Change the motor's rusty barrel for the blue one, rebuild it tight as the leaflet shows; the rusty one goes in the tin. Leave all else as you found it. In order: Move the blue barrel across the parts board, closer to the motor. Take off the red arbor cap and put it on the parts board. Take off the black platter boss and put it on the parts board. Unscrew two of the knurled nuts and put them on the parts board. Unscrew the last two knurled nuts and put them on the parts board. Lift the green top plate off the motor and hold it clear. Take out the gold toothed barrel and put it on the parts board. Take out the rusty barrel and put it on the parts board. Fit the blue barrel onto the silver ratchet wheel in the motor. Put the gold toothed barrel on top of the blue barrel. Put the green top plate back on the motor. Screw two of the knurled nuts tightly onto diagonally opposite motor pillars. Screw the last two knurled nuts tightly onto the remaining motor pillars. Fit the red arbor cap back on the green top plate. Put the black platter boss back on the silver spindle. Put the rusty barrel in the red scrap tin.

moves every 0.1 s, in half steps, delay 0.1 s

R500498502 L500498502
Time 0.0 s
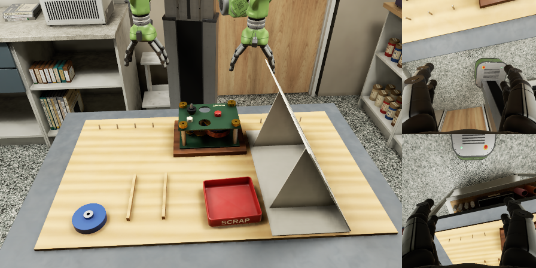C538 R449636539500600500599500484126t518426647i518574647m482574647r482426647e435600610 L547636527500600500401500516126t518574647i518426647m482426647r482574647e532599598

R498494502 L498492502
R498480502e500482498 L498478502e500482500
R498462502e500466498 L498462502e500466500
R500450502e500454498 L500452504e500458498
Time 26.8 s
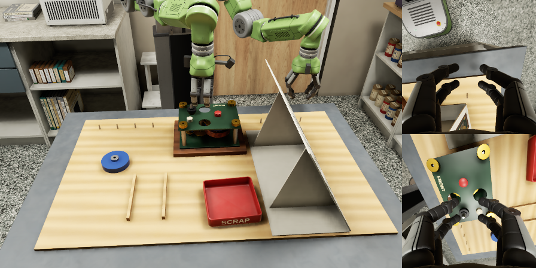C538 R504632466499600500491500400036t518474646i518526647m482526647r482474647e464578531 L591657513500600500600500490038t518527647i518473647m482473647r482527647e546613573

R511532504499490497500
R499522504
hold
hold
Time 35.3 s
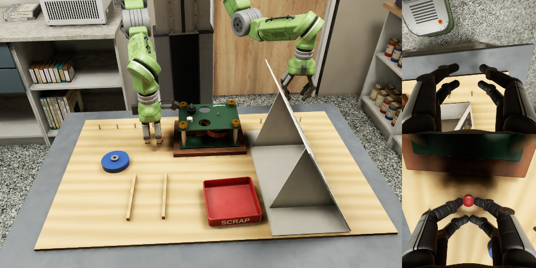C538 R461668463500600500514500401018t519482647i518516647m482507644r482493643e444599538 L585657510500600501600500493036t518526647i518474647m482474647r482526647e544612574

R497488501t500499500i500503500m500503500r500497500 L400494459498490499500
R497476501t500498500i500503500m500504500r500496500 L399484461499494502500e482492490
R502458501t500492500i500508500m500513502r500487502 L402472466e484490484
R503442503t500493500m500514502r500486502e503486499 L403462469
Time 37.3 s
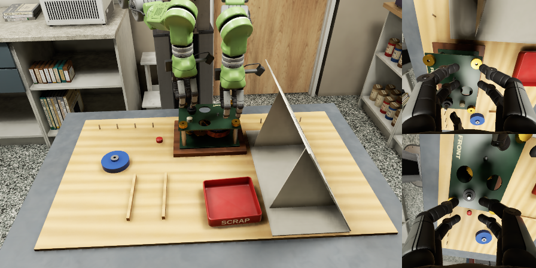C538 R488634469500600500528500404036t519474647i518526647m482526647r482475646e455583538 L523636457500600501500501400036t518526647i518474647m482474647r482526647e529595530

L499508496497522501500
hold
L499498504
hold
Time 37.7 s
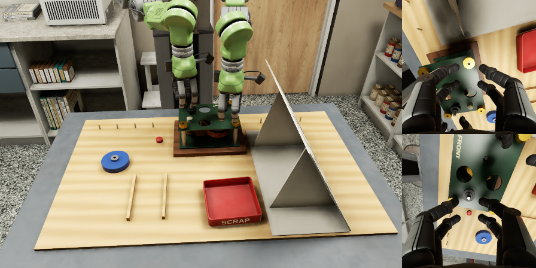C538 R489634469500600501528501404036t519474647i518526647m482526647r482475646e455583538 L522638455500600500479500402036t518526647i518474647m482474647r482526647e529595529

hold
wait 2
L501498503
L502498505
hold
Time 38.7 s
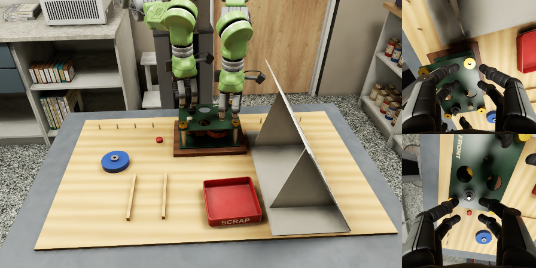C538 R488634469500600501528501404036t519474647i518526647m482526647r482475646e455583538 L523638455500600500479500402036t518526647i518474647m482474647r482526647e529596530

R499534502
R499532502498500499500
R499526502
R499518504
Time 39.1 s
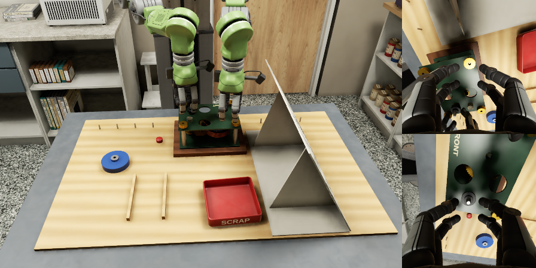C538 R488641469499600500527500404036t519474647i518526647m482526647r482475646e455587538 L523638455500600500479500402036t518526647i518474647m482474647r482526647e529596530

hold
hold
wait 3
Rt500506500i500494500m500495500r500504501
hold
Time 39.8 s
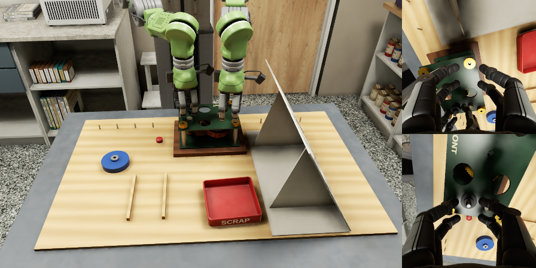C538 R488643469499600500528500404036t519474647i518526647m482526647r482475646e455588539 L523638455500600500479500402036t518526647i518474647m482474647r482526647e529596530

Rt500506500i500494500m500495500r500505500
Rt500505500i500494500m500495500r500506500
Rt500507497i500489496m500490497r500511496
Rt500523489i500468484m500470485r500531485
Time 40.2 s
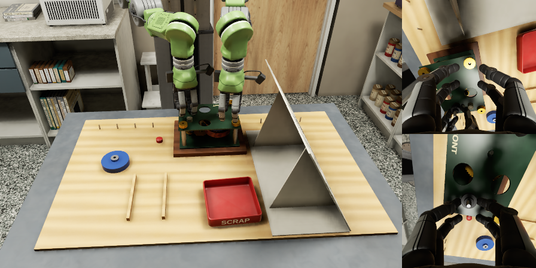C538 R488643469499600500528500404026t519479647i518522647m482520647r482479647e455588539 L523638455500600500479500402036t518526647i518474647m482474647r482526647e529596530

Rt500534480i500452468m500457471r500543470
Rt500534480m500465475r500535475
R499494502t500534481i500454470m500471481r500528481
R499484502t500532483i500454472m500473483r500527483
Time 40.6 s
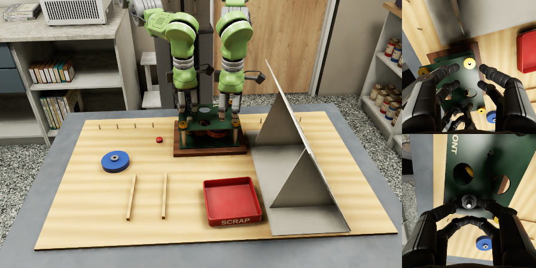C538 R488643469499600500528500404022t519482646i518520646m482505640r482496640e455588539 L523638455500600500479500402036t518526647i518474647m482474647r482526647e529596530

R499472502i500455472
R499460502t499531484r500527483
R487458513500516500500t499530484i500456473m500474483r500526483
R462464529500542500500t500530485i500457475m500475484r500525484
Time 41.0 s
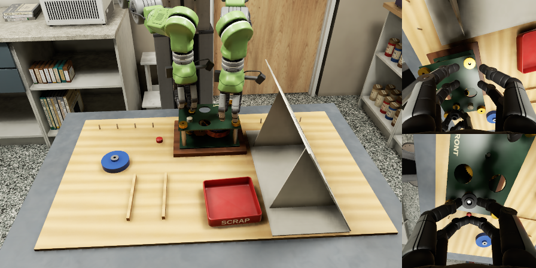C538 R488638469500600500528500404022t519482646i518520646m482505641r482496641e455586539 L523638455500600500479500402036t518526647i518474647m482474647r482526647e529596530

R437480548500566500500t500529486i500458476m500476485r500524485e465510545 Le501496498
R420494559500586500500e458536555 Le501494498
R417510563500594500500t500528486i500459477m500477486r500523486e459546558 Le501494498
R425524559502594501500t500528487i500460478m500478487r500522487e463540557
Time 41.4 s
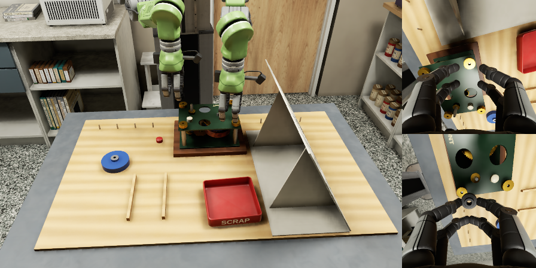C538 R477633478500600499484499401022t518482646i518520646m482505641r482496641e448587548 L523638455500600500479500402036t518526647i518474647m482474647r482526647e529595530

R442548546502574501500t500527487i500461478r500521487
R463578528502542501500i500461479m500479488r500521488
R480598516502520501500t500526488i500462480m500480488r500520488
R488602511500510500500i500463480m500480489r500519489
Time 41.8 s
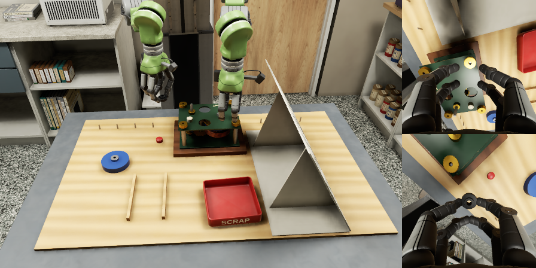C538 R465643487500600499437500422022t518482646i518520646m482505641r482495641e442596559 L522638455500600500479500402036t518526647i518474647m482474647r482526647e529595530

R494590506500506500500
R496574505t500525488i500464481m500481489
R499556504t501525489r500518490
R501536503t501524489i500464482m500482490
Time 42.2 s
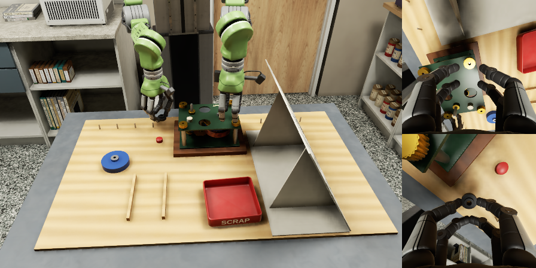C538 R463663488500600501433501426022t518482646i518520646m482505641r482495641e441603562 L523638455500600500479500402036t518526647i518474647m482474647r482526647e529595530

R501518503
R501506503i499465482
hold
hold
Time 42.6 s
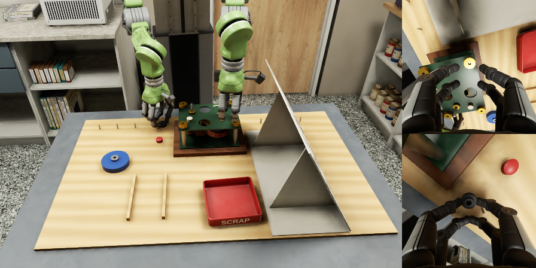C538 R463668488500600500433500426022t519481646i518520646m482506641r482495641e440605562 L523638455500600500479500402036t518526647i518474647m482474647r482526647e529595530

hold
Rt499524490i500465483r500517491
hold
hold
Rt500512496i500481494m500491496r500509496
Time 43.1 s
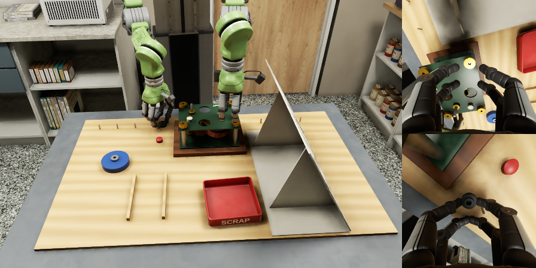C538 R463668488500600500433500426023t518481646i518520646m482505641r482495641e440605562 L523638455500600500479500402036t518526647i518474647m482474647r482526647e529595530

Rt501500500i500499500m500499500r500501500
Rt501499499i500501500m500501500r500499500
Rt500499499i500502500m500501500r500499500
Rt500499499i500502499m500502499r500498499
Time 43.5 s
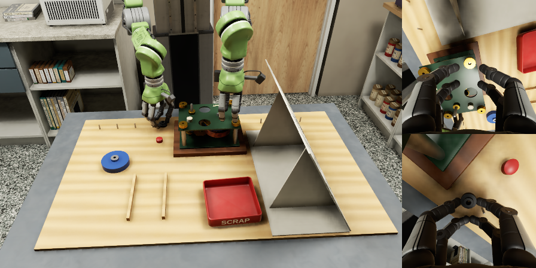C538 R463668488500600500433500426027t519479647i518521647m482507642r482493642e440605562 L523638455500600500479500402036t518526647i518474647m482474647r482526647e529595530

Rt500498500i500503500m500502500r500498500
Rt500494500i500507500m500512502r500487502
Ri500507500m500514503r500485503
Rt500498500i500507500m500514503r500486503
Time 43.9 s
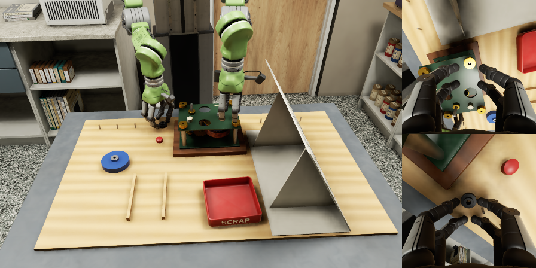C538 R463668488500600500433500426034t519475646i518525646m482513643r482487643e440605562 L523638455500600500479500402036t518526647i518474647m482474647r482526647e529595530

Rm500509502r500491502
R499492502i500500501m500505502r500495502
R499480502i500499500m500503501
R501462503i500497500r500498501
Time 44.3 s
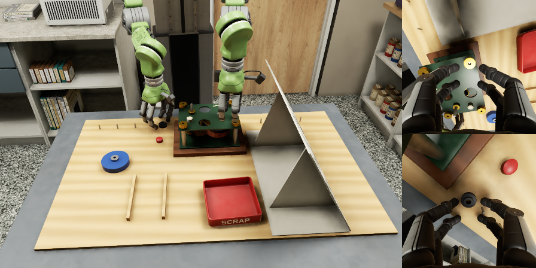C538 R463667488500600500433500426040t519474646i518529647m482525646r482475646e440605562 L523638455500600500479500402036t518526647i518474647m482474647r482526647e529595530

R504440501500502500500
R504418501500504500500i500498500
R508400501500504500500
R518394498500510500500e510454478
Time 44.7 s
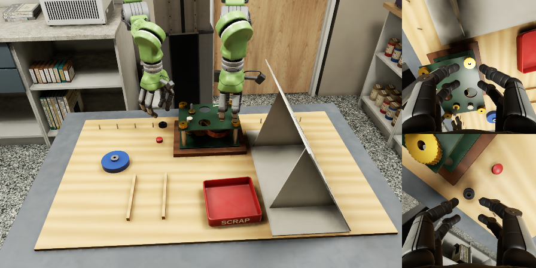C538 R463653488500600499432500427037t519474646i518527647m482526646r482474647e441601562 L523638455500600500479500402036t518526647i518474647m482474647r482526647e529595530

R534398495502520501500e517460468
R559420488502536501500e528466457 Le499502497
R584458482502552501500e535472453
R584492484500552500500e535482459
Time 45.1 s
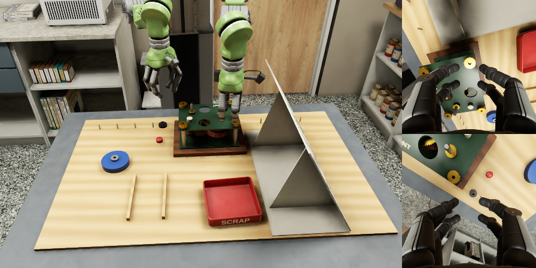C538 R473635486500600500419500442037t519474646i518527647m482526646r482474647e444592557 L522638455500600500479500402036t518526647i518474647m482474647r482526647e529595530

R561516489501534498500e526494475
R531524496501516498500e513502487
hold
R501502503498502499500
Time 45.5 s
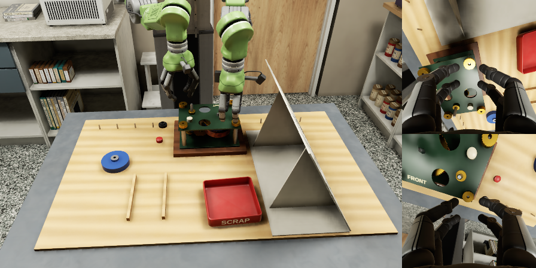C538 R484638483500600501408500461037t519474646i518527647m482526646r482474647e449590551 L523638455500600500479500402036t518526647i518474647m482474647r482526647e529595530

hold
hold
R499498502
hold
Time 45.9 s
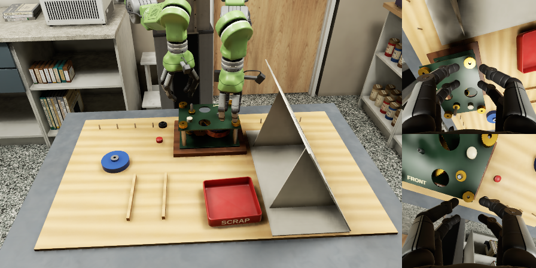C538 R484638484500600500408500461037t519474646i518527647m482526646r482474647e449590551 L522638455500600500479500402036t518526647i518474647m482474647r482526647e529595530

hold
hold
R499518502t499502499i500496499m500497499r500504499 L500514500t500498499i500504499m500504499r500496499
R499534502t499510497i500485496m500486496r500515496 L501530498t500492498i500511497m500511497r500489497
R499534502t500503499i500495499m500495499r500505499 L502532501t500497499i500504499m500504499r500496499
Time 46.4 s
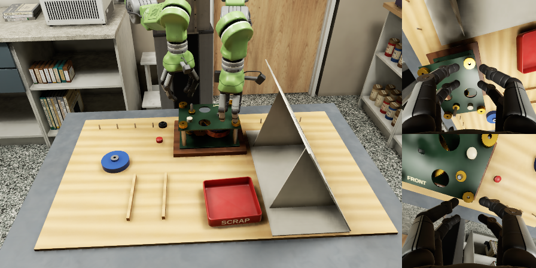C538 R484639484500600500408500461036t519474646i518526646m482525646r482475646e449591551 L523639455500600500479500402035t518526646i518475647m482475647r482525647e529595530

R499524502t500511497i500485495m500485496r500515495 L502522501t500501501i500498501m500498501r500502501
R501512503t500495502i500507502m500507502r500492502 Li500494502
Rt500495502i500508502 L499502504i500495501m500496501r500504501
Rt500493502i500509503m500511503 Li500498500
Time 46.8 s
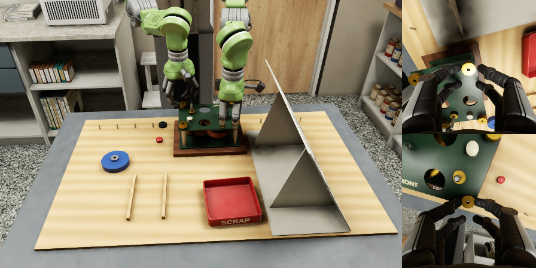C538 R484644483500600500408500461021t518481644i518517644m482514643r482486643e449593552 L523645454500600500479500402029t518523646i518478646m482478646r482522646e529597530

R499500502t500497501i500505501
Ri500501501m500502501
Rt500501500i500499500
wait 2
Rt500506500i500494500m500494500r500505500 Lt500494500i500505500m500505500r500495500
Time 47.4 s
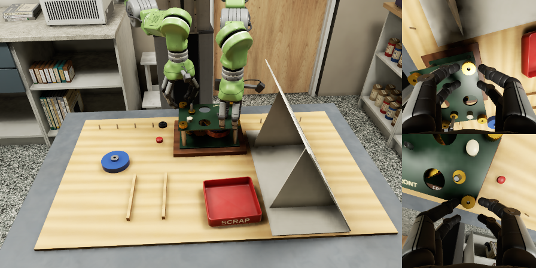C538 R484645484500600500408500461034t518475647i518525647m482525647r482476646e449593552 L523645454500600500479500402033t518524647i518475646m482476647r482524647e529597530

Rt500511500i500489500m500489500r500510500 Lt500490500i500511500m500510500r500490500
Rt500510497i500486495m500486495r500514496 Lt500490497i500514496m500514496r500486496
Rt500522490i500468484m500468484r500532485 Lt500499500i500501500m500501500r500499500
Rt500534479i500454468m500457469r500543470 Lm500502501r500498501
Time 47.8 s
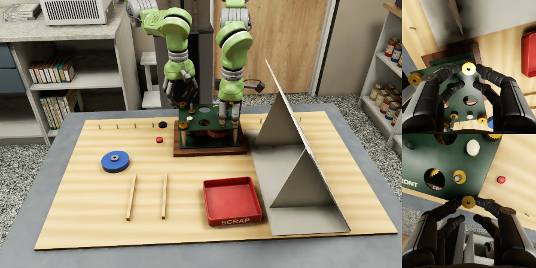C538 R484645484500600500408500461021t518481647i518518646m482513644r482487644e449593552 L523645455500600500479500402021t518518646i518481646m482486645r482514645e529597530

Rt500537477i500452464m500463471r500537471 Lt500485494i500521492m500516494r500484494
Rt500538476i500451463m500465473r500536472 Lt500470485i500541477m500537478r500463478
Rm500465474r500535473 Lt500461475i500552461m500546462r500454462
R496496501500482500500t500537477 L500498500498484499500t500463476i500550462m500537469r500463469
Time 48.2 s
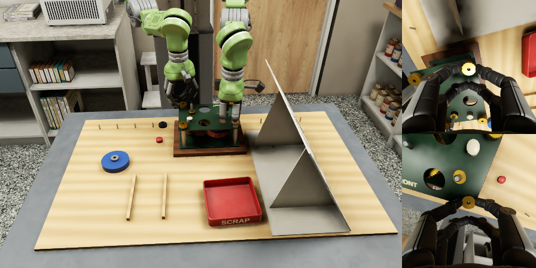C538 R484645484500600500408500461018t518483645i518517645m482504640r482495640e449594552 L523645454500600500479500402018t518516646i518482646m482495642r482505642e529597530

R492496497500452500500 L500498494498452499500t500463477i500550464m500536472r500464472
R489496494500430500500 L499496491500430500500t500465478i500549465m500535473r500465473
R490496492498422499500 L501496490500422500500
R492498493499422497500e501516490 L503498491500422500500
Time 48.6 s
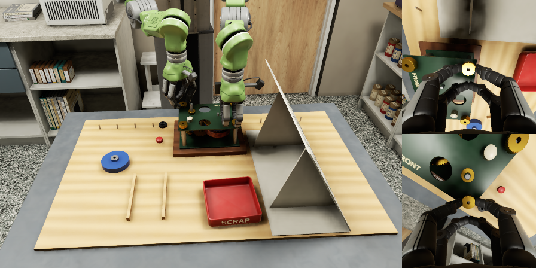C538 R483645483500600501428500430018t518483645i518517645m482504640r482495641e449595551 L523645453500600500516500401018t518516646i518482646m482495641r482505641e529596529

R492496491500422500500e503516486 L503496491500420500500
R496496492500438500500e505512487 L504496493500438500500
R497496497500470500500 L501496498498470499500
hold
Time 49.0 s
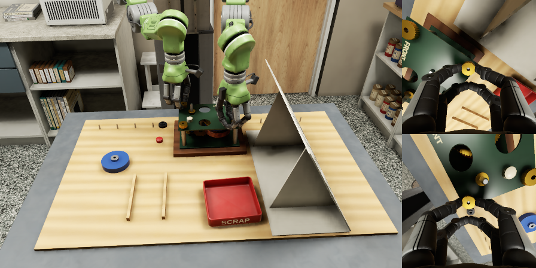C538 R481645481500600500470500405018t518483645i518517645m482504640r482495641e449598549 L524645451500600500561500421018t518515645i518482646m482495641r482505641e529594527

R499498502498500499500
Lt500464478i500550463
hold
hold
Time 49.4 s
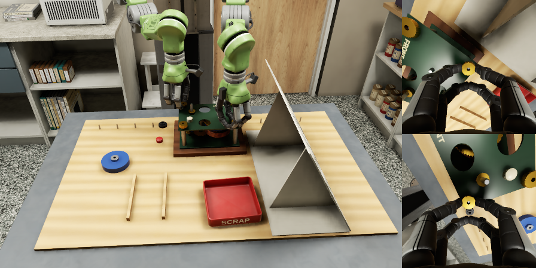C538 R481645481500600500471500404018t518483645i518517645m482504640r482495641e449598549 L524645451500600500561500421018t518516646i518482646m482495641r482505641e529594528

Rt500521491i500471486m500480489r500520489 L499498502500500500500t500480491i500529486m500520488r500480488
Rt500501500i500499500m500499500r500501500 Lt500501500i500501500m500501500r500499500
Rt500499500i500501500m500501500r500499500 Li500499500m500499500r500501500
Rt500499500i500501500 Lt500502500i500499500m500499500r500501500
Rt500499499i500500499m500500499r500500499 Li500499499m500499499r500501499
L499498502t500501500i500499500
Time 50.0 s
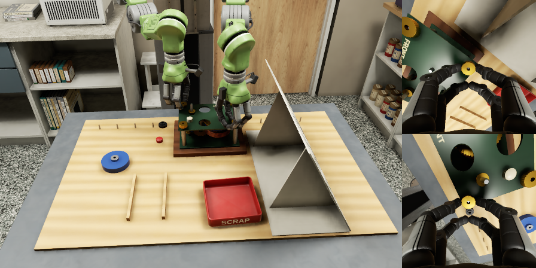C538 R481645481500600500471500404024t518480646i518519646m482506641r482492642e449598549 L524645451500600500562500421024t518519646i518479646m482493642r482507642e529594527

Lt500501500m500499500r500501500
hold
R508496501t500501500 L510498508t500499500
R527496496t500502500 L528496516
R529496489 L521496501
R513496481t500501500m500504501r500496501 L484498467i500501500m500497501r500503501
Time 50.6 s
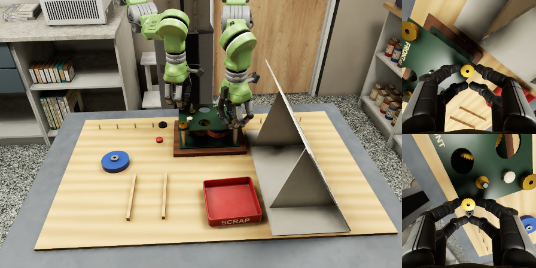C538 R484644480500600500471500404023t518480646i518519645m482506641r482492642e450597548 L526644452500600499561500421025t518518646i518478647m482492642r482508642e530595529

R481498487i500501501m500510504r500492503 L455498465t500501500i500502499m500492502r500508502
R445500500501500498500t500499501m500510504r500491504 L448496499i500509498
R440502522m500508503 L475500536i500509498
R461502546t499507499r500497501 L518498557t500501500i500502500m500496502r500504502
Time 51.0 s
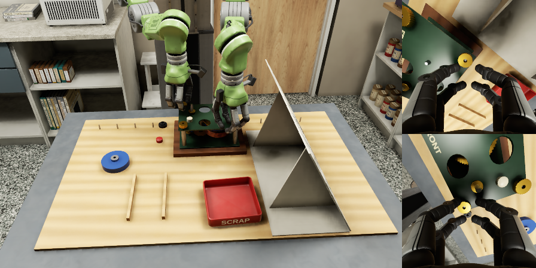C538 R482644478501600500471500404031t519473647i518520646m482514644r482485644e450597547 L521644448500600500562500421025t518519646i518478646m482486644r482514644e528591525

R511498542t499509498 L545496541t500501500m500496502r500504502
R557498518t500502499m500502500r500499500 L551502507
R561498487i500501500m500503501r500498501 L526500469t501492499
R535500459t500498501i500493499 L485500446t501498500m500498501r500502501
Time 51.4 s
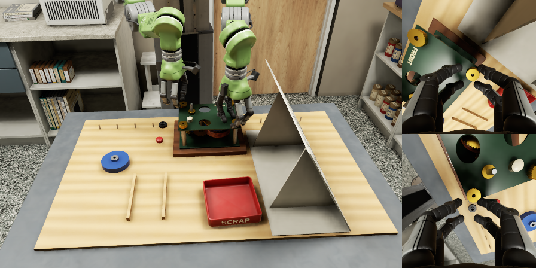C538 R481644484500600500470500405031t518481646i518528648m482517645r482482645e448597552 L526644454500600499561499421026t518522647i518480646m482482646r482518646e531596530

R486502459i500490498 L455500464
R442500484t500499500i500497499r500499500e480510502 L448496499t500501500
R438498521i500499500m500501500r500499500e474518527 L472498537i500510498
R462498548t499507498 L515496560i500503499e511544548
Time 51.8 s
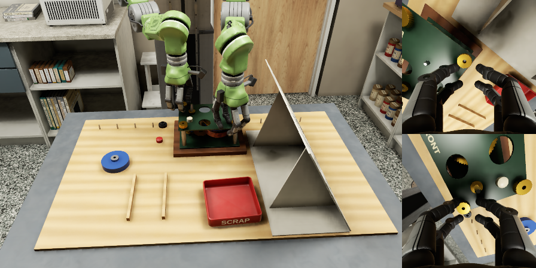C538 R482644477501600501471501404032t519472648i518520646m482520646r482481646e450597547 L521645448500600500562500421027t519520647i518477647m482480646r482520646e528591525

R512496544t499509498 L543496542i500501500m500499500r500501500e521532531
R555500519t500502500e507498504 L551502505i500499500e522504491
R560498485 L524498466t500491498
R536500457 L485500444t500498499
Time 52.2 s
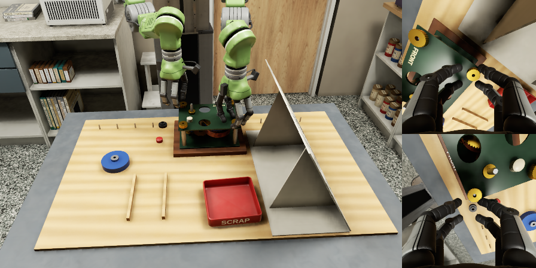C538 R481644484500600499470499405032t518480646i518528648m482520646r482480646e448598552 L526644454500600499561499421026t518522647i518480646m482480647r482520647e531596530

R486500459i500489497 L458500462
R444500485i500497499 L449496501t500501500i500509499
R440498522r500499500 L473498542i500511498
R462498548 L515496560i500504500
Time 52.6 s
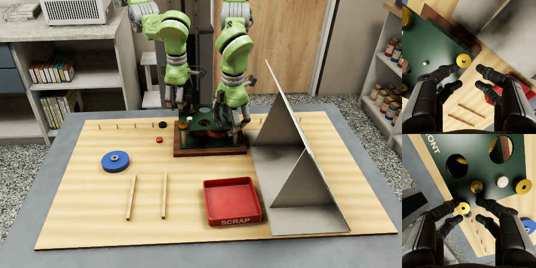C538 R483644477501600501471501404027t519477647i518520646m482520646r482480646e450597547 L522644447500600500561500421030t518520646i518474647m482479647r482521647e528591525

R510496544t499509498i500501501 L543496542i500501500
R556500517t500502499 L549502504i500499500
R561500483i500501500 L525500464t501492498i500499500
R536502457t500499500i500492498 L485500444t500498500
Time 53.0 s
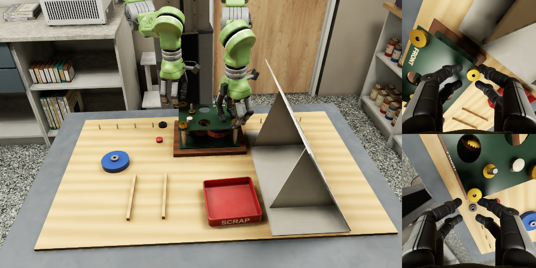C538 R479644484500600500470500404027t519480646i518523647m482520646r482479646e448597552 L525644455500600499561499421028t518524647i518480647m482479647r482521647e531596530

R486502459i500490497 L458500462
R443500487i500497499e480510502 L449496501t500501500i500509498
R440496522i500499500e474520525 L474498540t500501500i500510498
R462498550i500501501e480514540 L515496562i500504499e512546546
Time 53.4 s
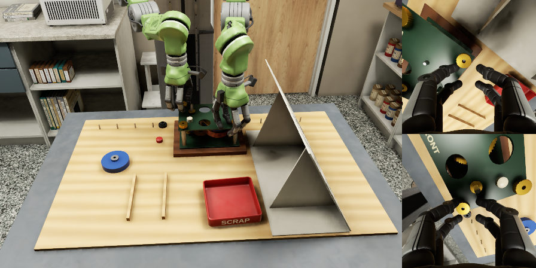C538 R482644477501600501471501404032t520473648i518520646m482520646r482479646e450596547 L521645447500600500562500421028t518520646i518477647m482479647r482521647e528591525

R510496544t499509498e498502525 L543496542i500501500
R556500517t500502499e522492491 L550502502t501492498i500499500
R561498483t500501500 L525500464t500491498
R536500457t500499500i500492498 L485502444t500498500
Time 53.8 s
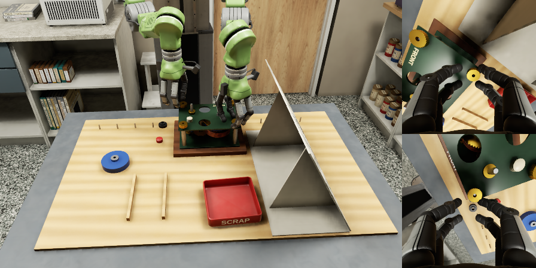C538 R481644484500600500470500405033t518480646i518529648m482520646r482479646e448598552 L526644454500600499561499421026t518522647i518480646m482479647r482521647e531597530

R486500459i500489497 L462500462
R441500486i500497499 L465496497i500509499
R440498515 L485496525t500501500i500512498
R468498531t499508499 L504494531i500508499
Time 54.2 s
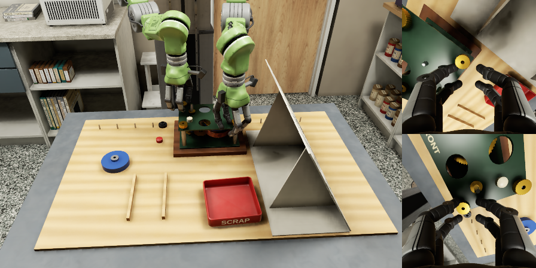C538 R484644477501600501471501404027t519477647i518520646m482520646r482479646e450596547 L523645447500600500561501421032t518520647i518473647m482479647r482521647e528591524

R506498525t499510498 L510496520i500504499
R525500508t500503500 L510500508i500499500
R525500496
Rt500499500
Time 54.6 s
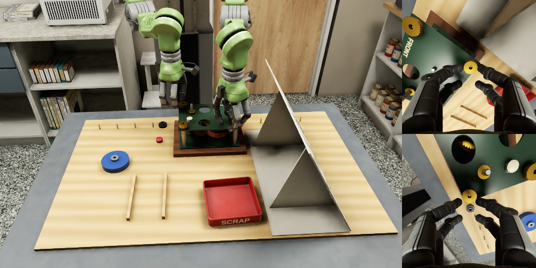C538 R479644482501600500471500404024t518480646i518520646m482520646r482479646e448597550 L523644451500600499561499421024t518522647i518482646m482479647r482521647e529594527

Rt500499500
R499496504
hold
L499498504
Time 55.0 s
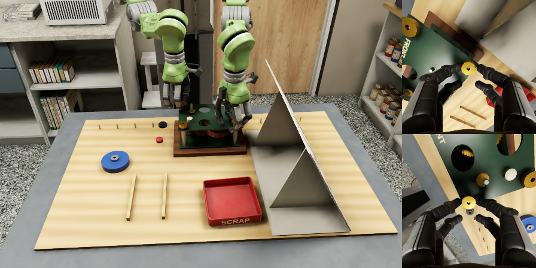C538 R481644481500600500471500404026t518479646i518521646m482520646r482479646e449597550 L524644451500600500561500421027t518521647i518479647m482479647r482521647e529594527

hold
hold
hold
R516500495e512504485 L520498509e501496498
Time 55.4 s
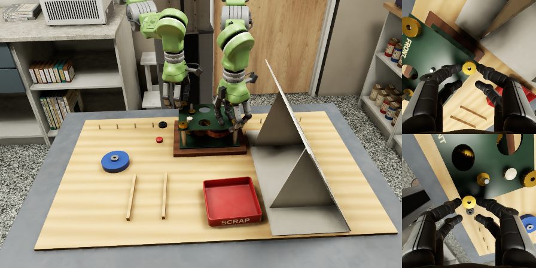C538 R481644481500600500471500404026t518479646i518521646m482520646r482479646e449597549 L524644451500600500561500421026t518521647i518479646m482479647r482521647e529594527

R531498490e519500475 L533498509e515502505
R524498485e514496484 L506498483e503484480
R500500483 L467500459
R460498493 L450496479
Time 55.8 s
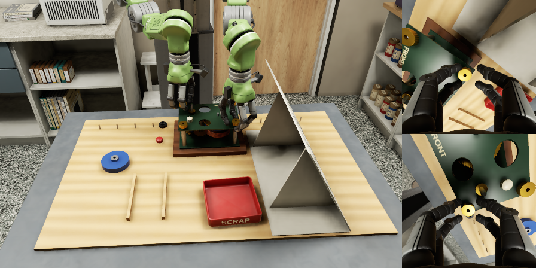C538 R486644479500600500471500404026t518479646i518521646m482520646r482479646e451596546 L527645451500600500561500421030t518521646i518476647m482479647r482521647e531594527

R434500509 L458496517i500510498
R448500535 L495500551
R488498549t499510498 L532496553i500501500
R540498533 L551498524
